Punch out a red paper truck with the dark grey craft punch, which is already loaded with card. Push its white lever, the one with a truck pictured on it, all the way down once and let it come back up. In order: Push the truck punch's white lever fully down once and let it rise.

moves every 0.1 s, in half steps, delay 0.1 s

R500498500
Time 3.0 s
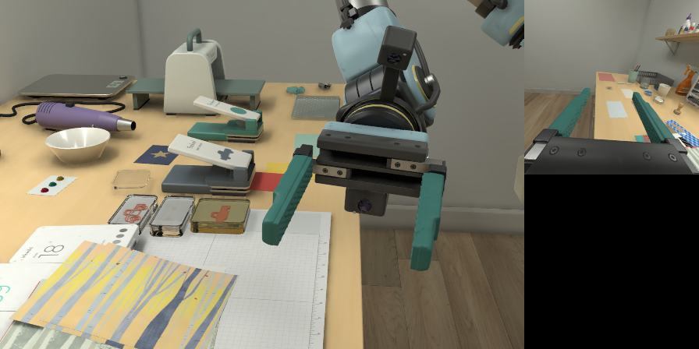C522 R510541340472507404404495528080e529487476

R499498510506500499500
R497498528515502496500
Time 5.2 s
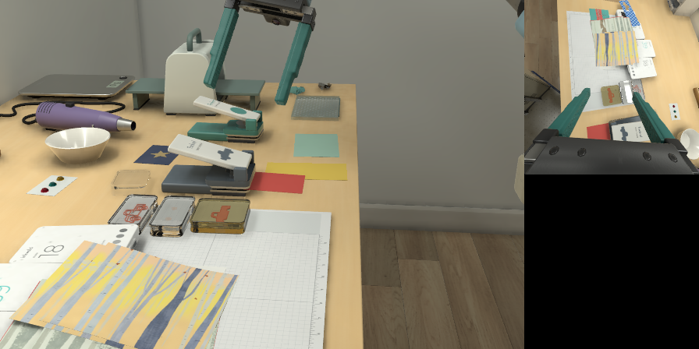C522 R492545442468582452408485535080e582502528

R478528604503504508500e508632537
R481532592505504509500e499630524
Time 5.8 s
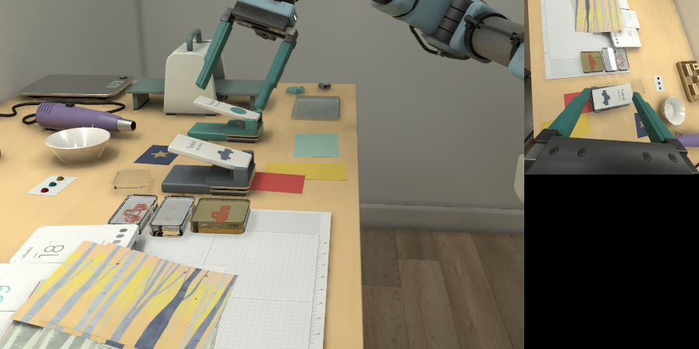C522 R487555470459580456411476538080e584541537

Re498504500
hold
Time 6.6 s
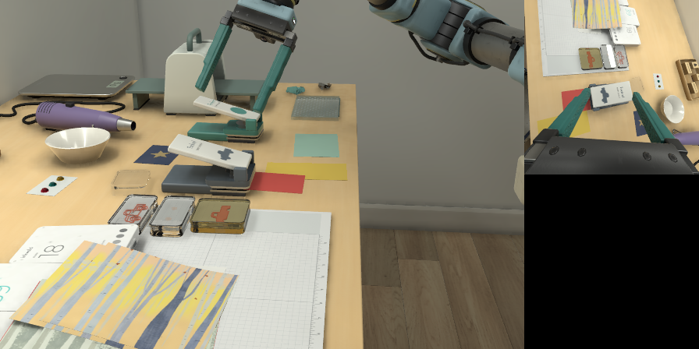C522 R486555471459580457411475538080e584544537

R498502498
R485516492e473534493
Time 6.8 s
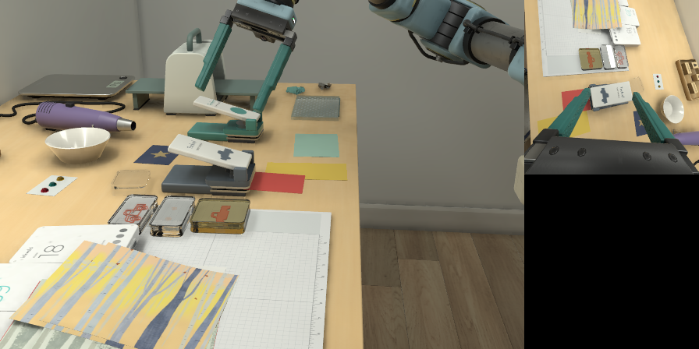C522 R486555471459580457411475538080e584544537

R471534489e463554490
R469546488e471544491
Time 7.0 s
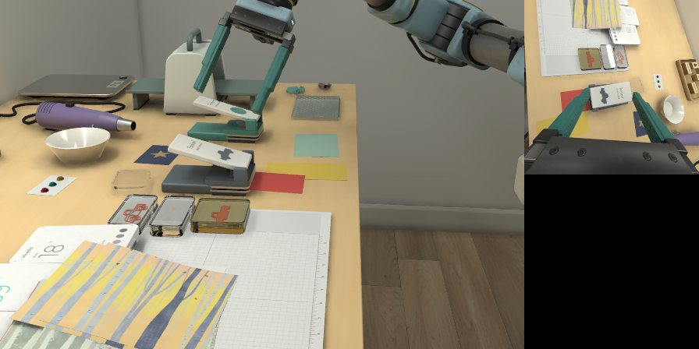C522 R485557470459580457411475538080e581546536

R473548493e481534492
R480544498
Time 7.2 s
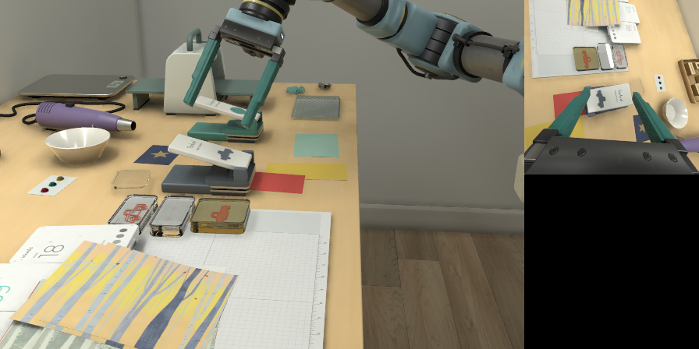C522 R481562469459580456411475538080e578552535

R486538498500500500500
R492534499499500494500
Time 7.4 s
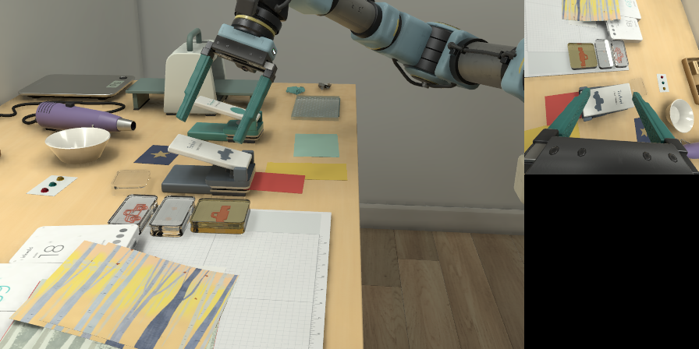C522 R479567469459580457411475538080e577555534

R494530499497500488500
R496528500498500482500
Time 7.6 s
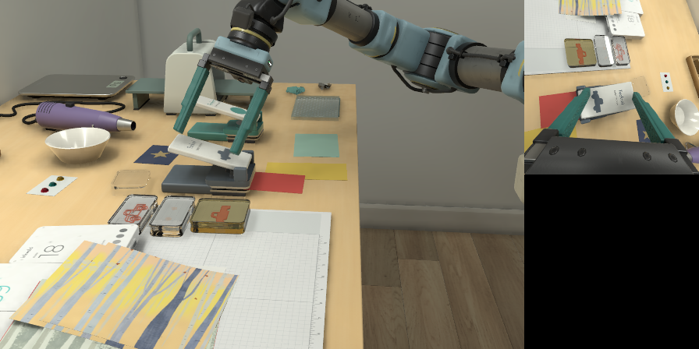C522 R478571468461581456410477538080e576557534

R498528498498500480500
R500532496498500480500
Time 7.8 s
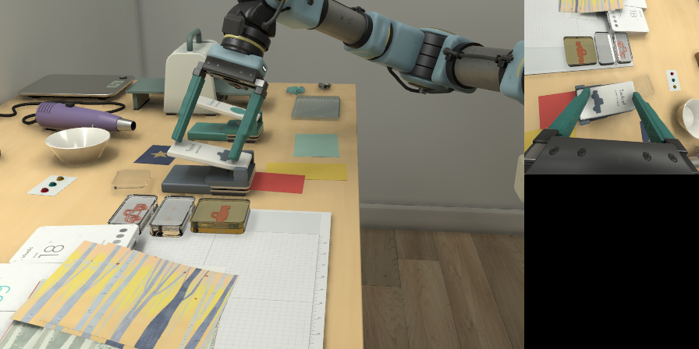C522 R477573469466582455409483538080e574556533

R502534496500500484500
R502532496
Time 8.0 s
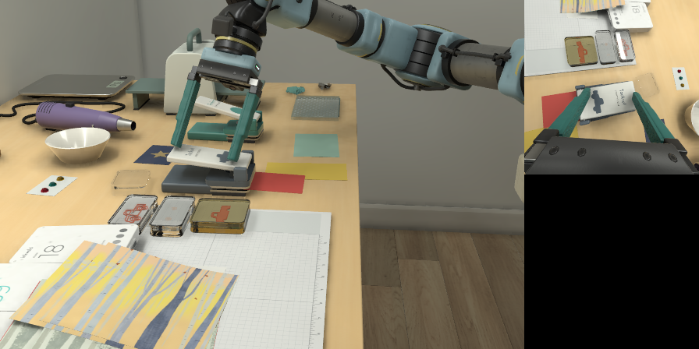C522 R477574469472584454408490538079e571554533

hold
hold
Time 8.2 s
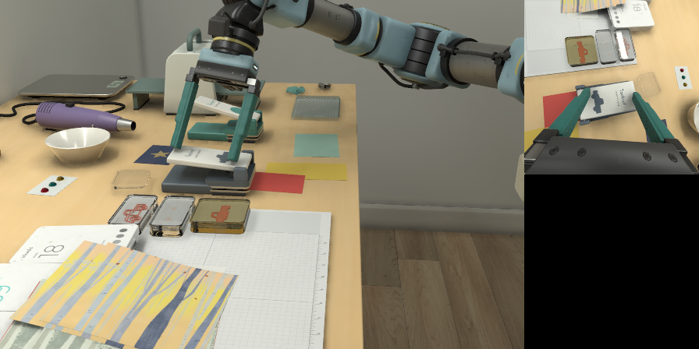C522 R477574469472584454408491538080e571554533

R503542494501500488500
R503550492500500484500
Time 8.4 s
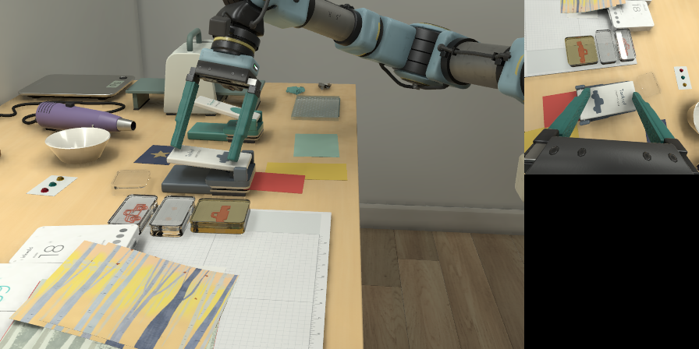C522 R477574469472584454408491538080e571554533

R505552493500500482500
R505552493500500480500
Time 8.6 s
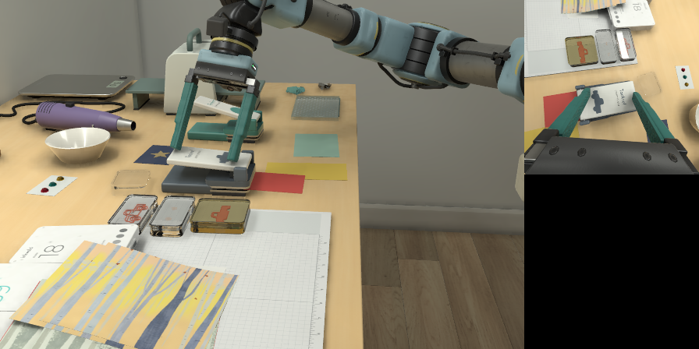C522 R477575469474584453408493538080e570554532

R507552493500500480500
R507550493500500480500
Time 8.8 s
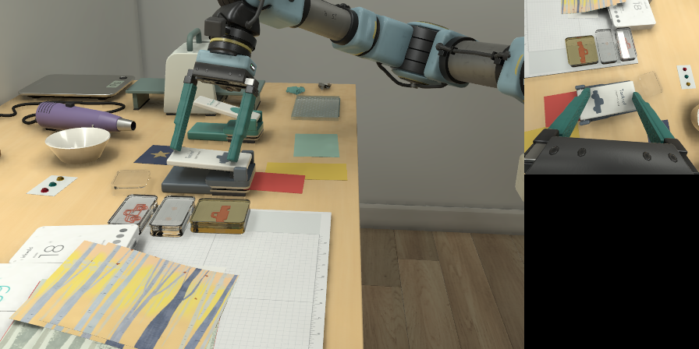C522 R477575469475585453408495538080e569553532

R507552493501500478500
R507550493499500478500
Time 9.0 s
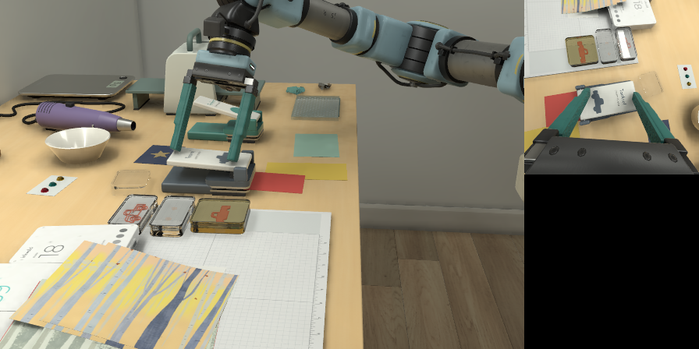C522 R477575469476585454408495539080e569553532

R507550493499500478500
hold
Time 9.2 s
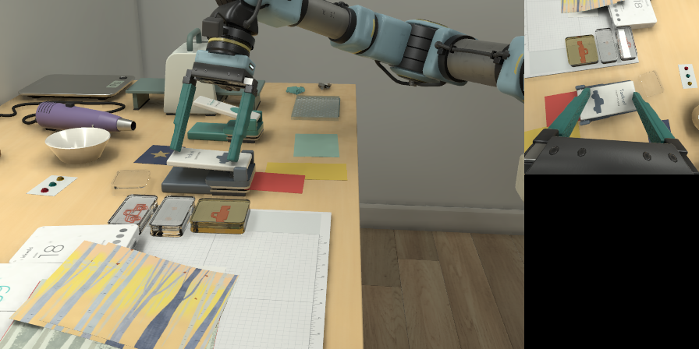C522 R477575469476586454408495539080e569553532

hold
R507552493
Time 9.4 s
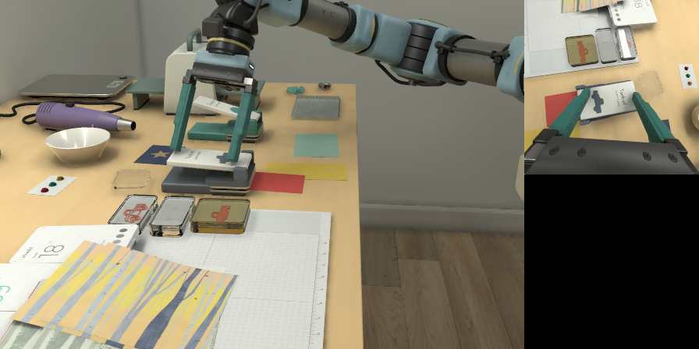C522 R477575469476586454408495539080e569552532

R507554493
R507556491
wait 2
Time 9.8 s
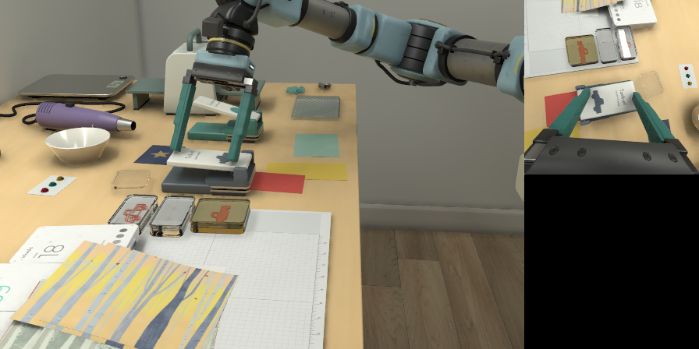C522 R477575469476586454408495539080e569552532

R507554493499498478500
R507550491502498484500
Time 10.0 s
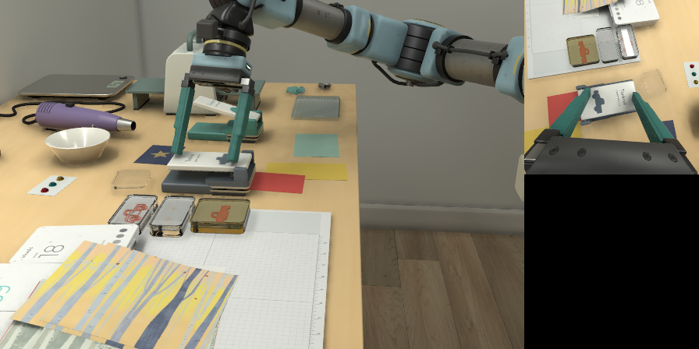C522 R477576469480586453408500539078e567552532

R507552491502498484500
R507552491500498482500
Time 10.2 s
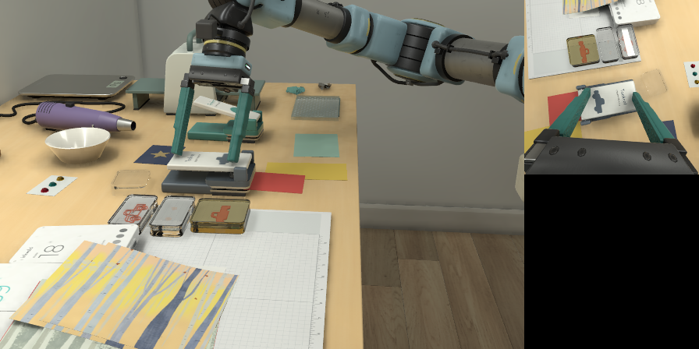C522 R477576468481586453408501539079e567552532

hold
hold
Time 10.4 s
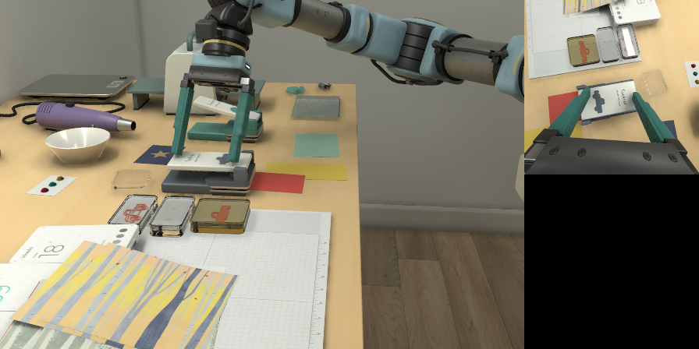C522 R477576468481586453408501539080e567552532

R505540495501500494500e495522495
R504526496502500502500e510526501
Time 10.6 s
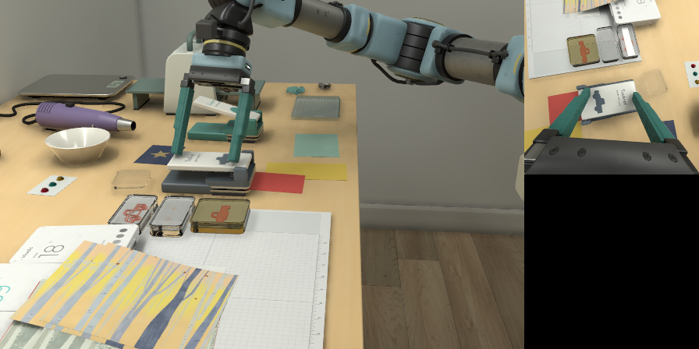C522 R477576468481586453408500539080e567552532

R504510498505498511500
R502496498506498517500
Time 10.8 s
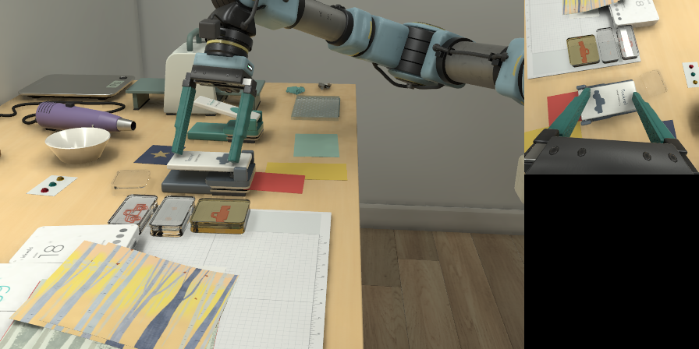C522 R477576468478585453408498539079e568554532

R504488500506500521500
R504480500505500523500
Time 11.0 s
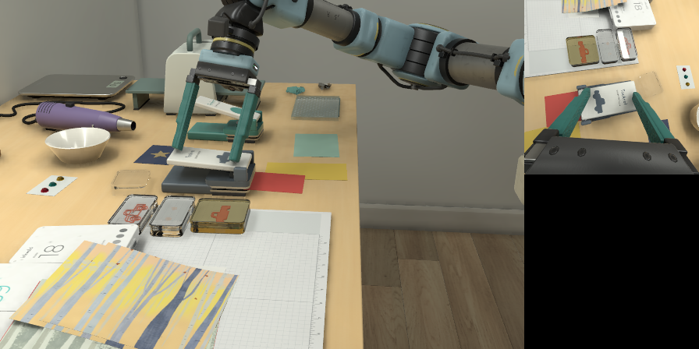C522 R478574468472584454408491538080e570554533

R510470501505500523500
R518456504504500519500
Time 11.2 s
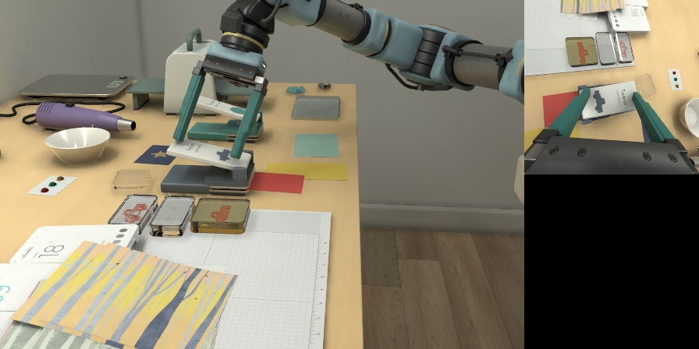C522 R478572468465582456409482538080e574555534

R534436516501500510500e531488510
R549424526e520500504
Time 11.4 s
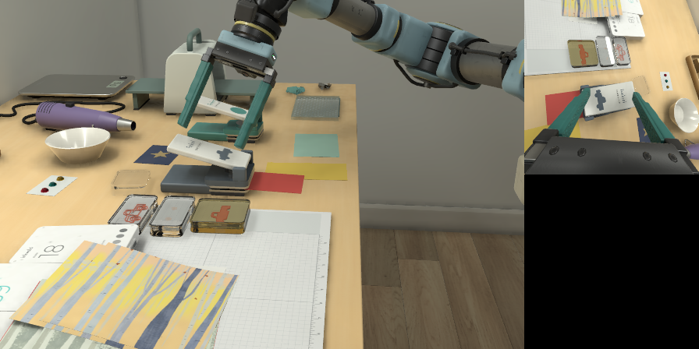C522 R481566469460581457411476538080e577554535

R553432532e514510502
R545448529e512518501
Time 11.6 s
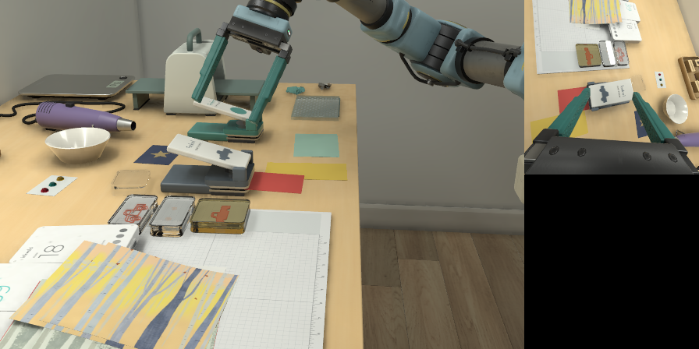C522 R486558473459580457411475538080e580554535

R528472517e500516498
Re496508498
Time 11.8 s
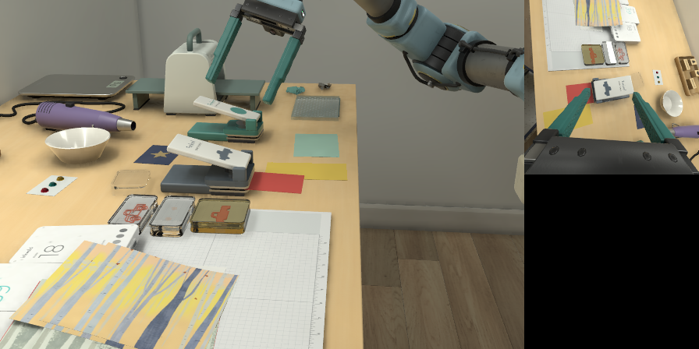C522 R491553476459580457411475538080e581555536

hold
hold
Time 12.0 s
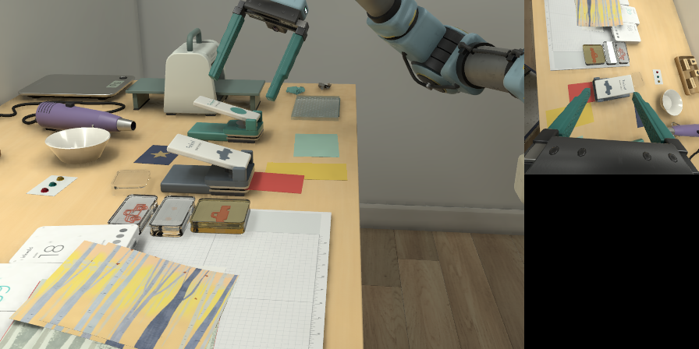C522 R491553476459580457411475538080e581556535

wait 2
R502500500
R502502502
